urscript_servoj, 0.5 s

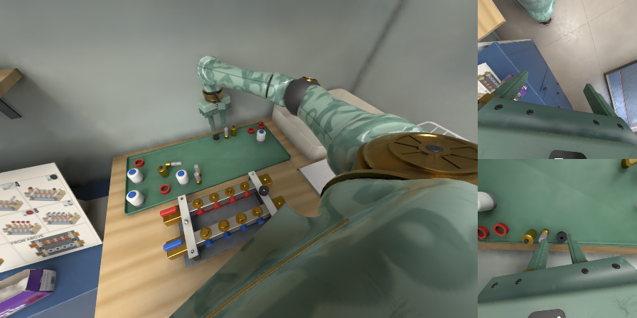R joints 78 43 -70 71 114 -116 69, 558 -342 992, -2 -2 -100, 9 100 -2, 37. L joints 88 120 -68 137 -118 121 -172, 204 463 1123, 1 1 -100, -50 87 0, 110. Torso joints 378. Base. Head -42 50. Camera 109 -52 1410, 48 -43 -77, -67 -74 0
servoj([1.3546, 0.7539, -1.2247, 1.2395, 1.9845, -2.0250, 1.2030]) # right
rq_move(170) # right
servoj([1.5316, 2.0864, -1.1906, 2.3872, -2.0593, 2.1052, -3.0091]) # left
rq_move(0) # left
set_torso([0.378])
set_base([0.000, 0.000, 0.0000])
set_head([-0.7319, 0.8718])

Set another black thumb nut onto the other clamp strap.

servoj([1.2907, 0.6295, -1.2026, 1.0063, 1.8386, -1.8901, 1.0214]) # right
set_base([0.000, 0.000, 0.0001])
